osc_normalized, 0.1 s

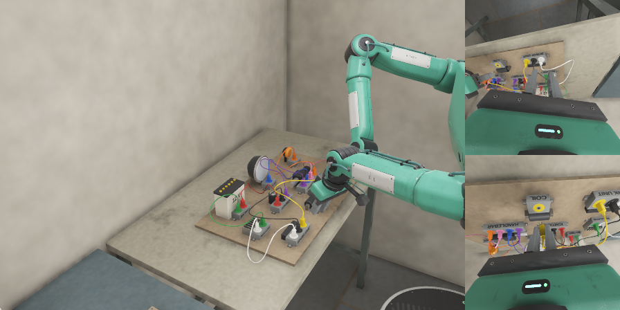R 541 39 958, 57 -10 -82, 16 99 -1, 11. L 539 314 1054, 30 -26 -92, 65 76 0, 22. Base. Camera 467 1297 1740, 28 -84 -46, -96 -29 -6

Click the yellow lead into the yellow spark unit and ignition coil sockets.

[-0.001, 0.000, -0.034, 0.000, 0.000, 0.000, 1.00, 0.000, 0.000, 0.000, 0.000, 0.000, 0.000, 0.60, 0.000, 0.000, 0.000]
